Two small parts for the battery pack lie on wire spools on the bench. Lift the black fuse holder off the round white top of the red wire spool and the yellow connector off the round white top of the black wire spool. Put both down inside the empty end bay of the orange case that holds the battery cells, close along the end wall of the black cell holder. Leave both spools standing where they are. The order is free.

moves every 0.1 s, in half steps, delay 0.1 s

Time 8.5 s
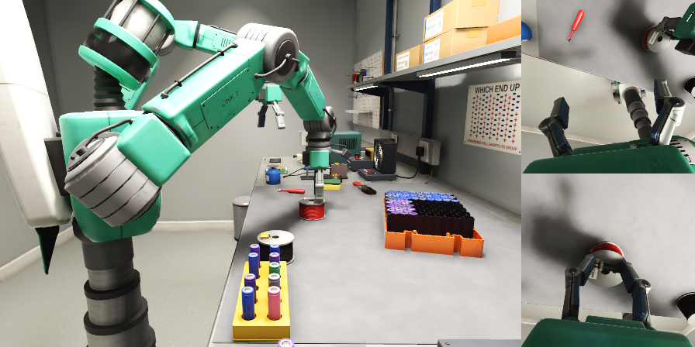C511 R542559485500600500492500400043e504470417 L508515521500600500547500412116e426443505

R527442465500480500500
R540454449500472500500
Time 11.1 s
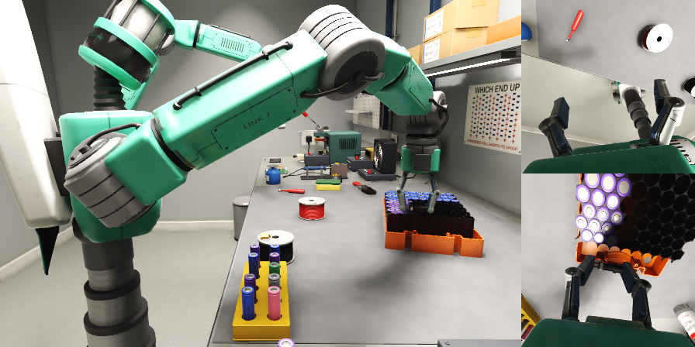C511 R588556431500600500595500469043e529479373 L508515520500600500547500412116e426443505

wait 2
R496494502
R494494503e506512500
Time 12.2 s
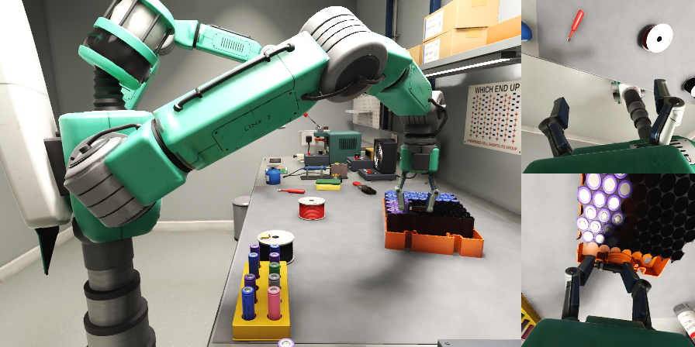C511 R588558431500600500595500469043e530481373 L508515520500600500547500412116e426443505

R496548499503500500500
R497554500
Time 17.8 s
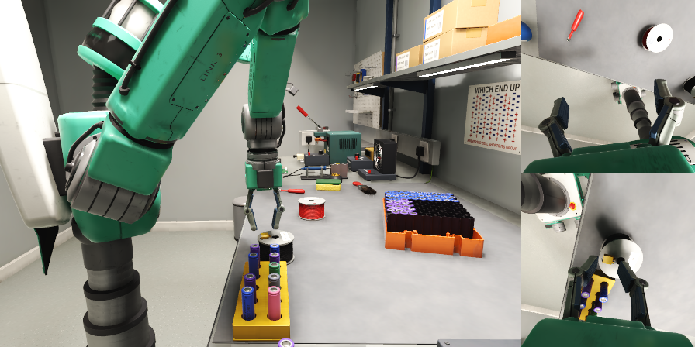C511 R502561418500600500599500510034e505451354 L508515520500600500547500412116e426444505

R499518501
R499514501
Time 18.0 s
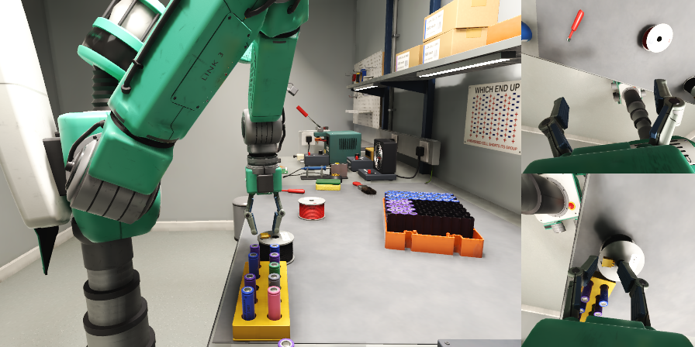C511 R502563418500600500600500510034e506451356 L508515520500600500547500412116e426444505

R497510500
hold
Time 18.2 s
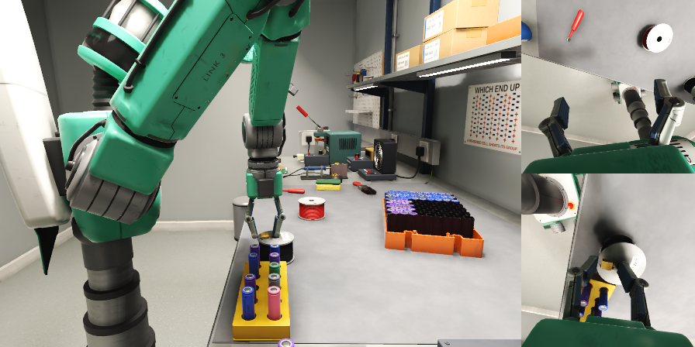C511 R502564418500600500600500510034e506452357 L508515520500600500547500412116e426443505

R497500500500500500480
hold
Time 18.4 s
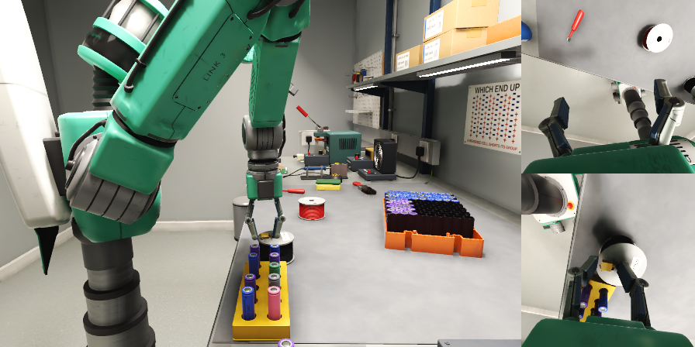C511 R502564418500600500600500510034e506451357 L508515520500600500547500412116e426443505

hold
hold
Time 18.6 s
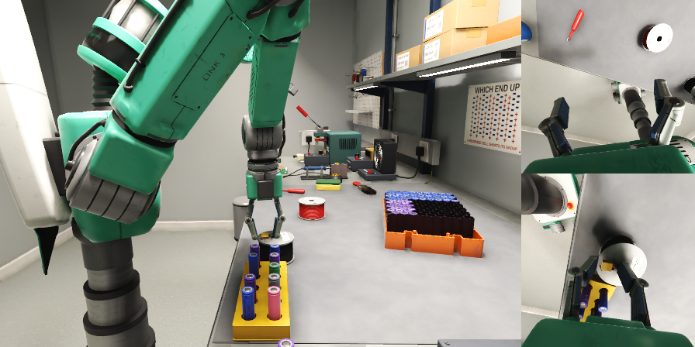C511 R502564418501600500600499510028e506451357 L508515520500600500547500412116e426444505

hold
hold
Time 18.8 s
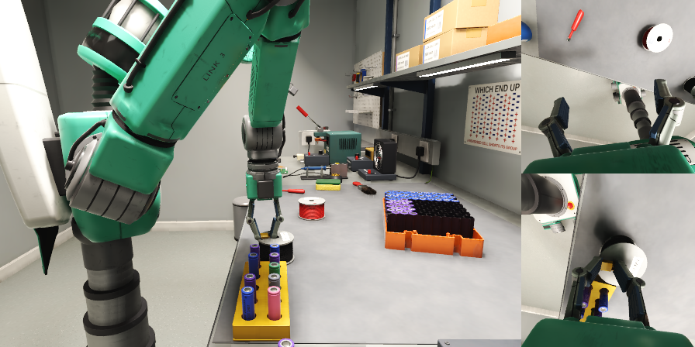C511 R502564418500600500600500510021e506452357 L508515520500600500547500412116e426444505

R499500501500500500492
hold
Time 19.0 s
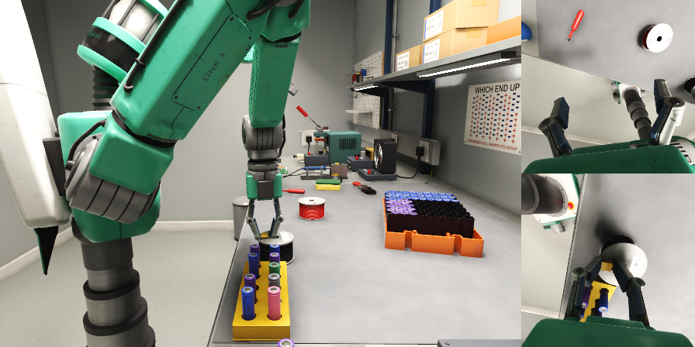C511 R502564418500600500600500510021e506452357 L508515520500600500547500412116e426444505

hold
R499488501
R499472501
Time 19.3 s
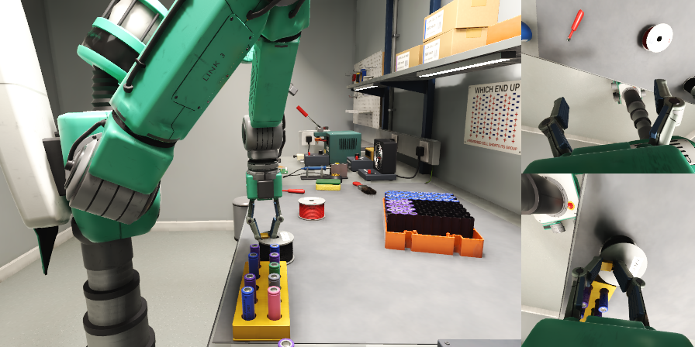C511 R502564418500600500600500510021e506451356 L508515520500600500547500412116e426444505

R507452501500502500500e493502463
R520438502e496504455
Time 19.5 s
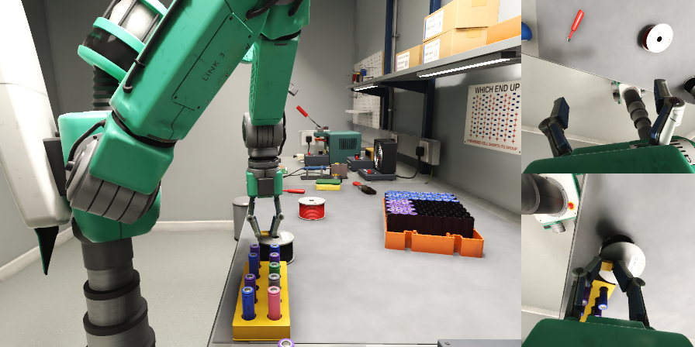C511 R502561418500600500600500510021e505451353 L508515520500600500547500412116e426444505

R551440504500506500500e503510459
R578450508500508500500e513516474
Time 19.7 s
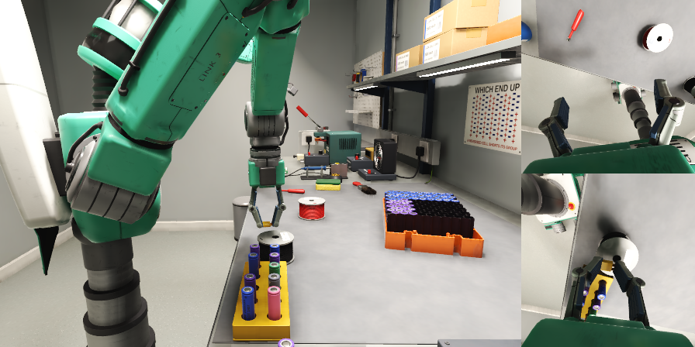C511 R506554418500600500600500509021e504452348 L508514520500600500547500412116e426443505

R598468507500510500500e524524489
R605484509499512499500e528524505
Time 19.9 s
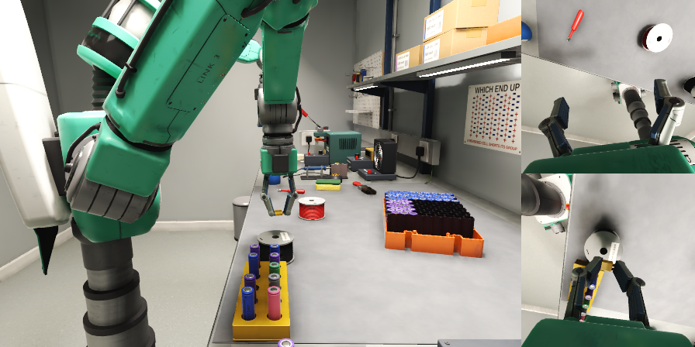C511 R515550419499600501600501505021e507454345 L508514520500600500547500412116e426443505

R606494510499514499500e532526516
R606496510500514497500e533526520
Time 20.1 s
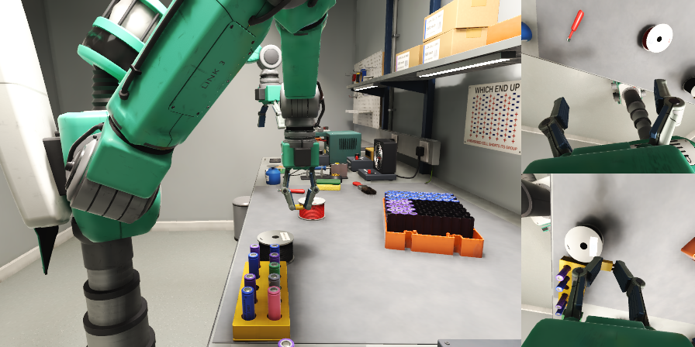C511 R527549420499600500600501500021e510457346 L508515520500600500547500412116e426444505

R608496508500512497500e533526523
R608498508500514497500e533528529
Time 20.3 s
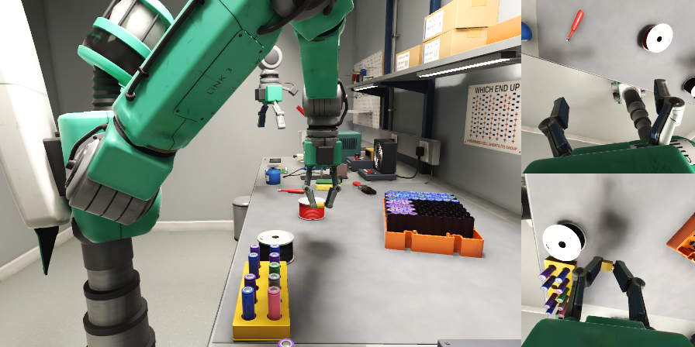C511 R538549421499600500600501495021e513460348 L508515520500600500547500412116e426443505

R608498508500514497500e533532534
R606498510500514497500e535534539
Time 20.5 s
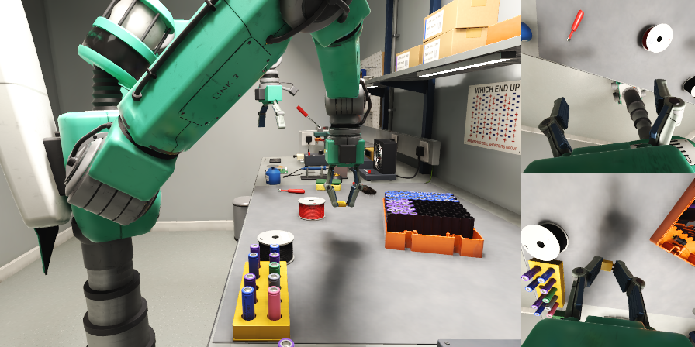C511 R550549421499600500600501490021e517463351 L508515520500600500547500412116e426444505

R608498511500514497500e535536544
R606498510500514497500e537540549
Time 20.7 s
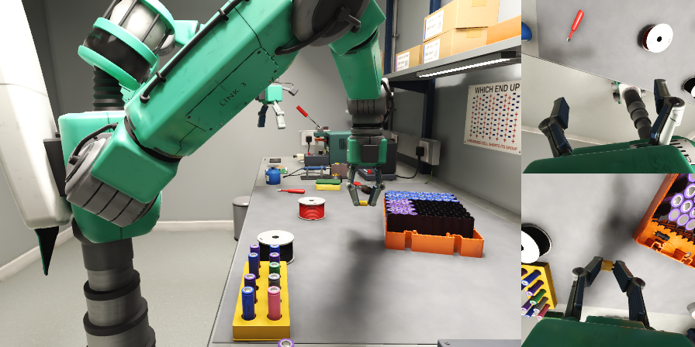C511 R565549422499600500599501484021e520466355 L508514520500600500547500412116e426444505

R606498510500514497500e537544554
R606498510500512497500e537550560
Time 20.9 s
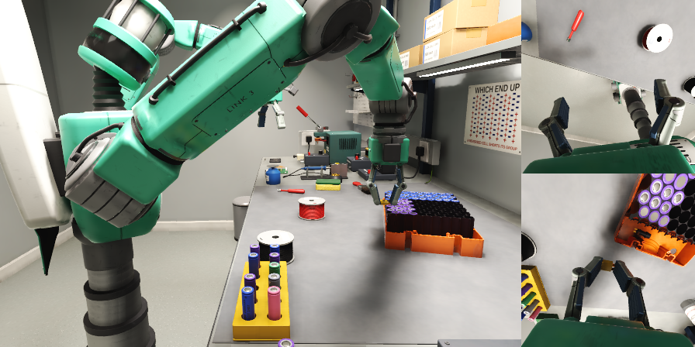C511 R573549423499600500598501480021e524471360 L508515520500600500547500412116e426443505

R604504510500512497500e538560564
R598512510500512497500
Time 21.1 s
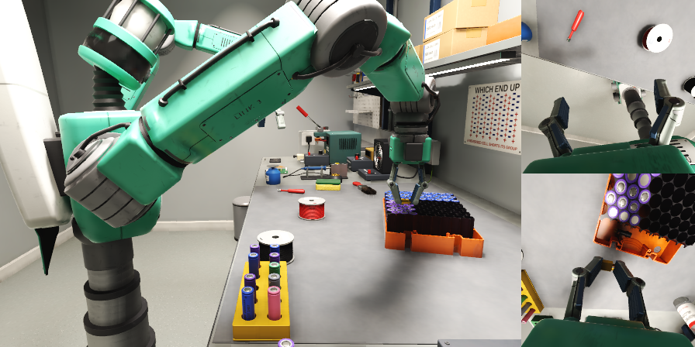C511 R588549424499600500597501475021e527476366 L508515520500600500547500412116e426443505

R581520511500508497500
R563524510500506497500
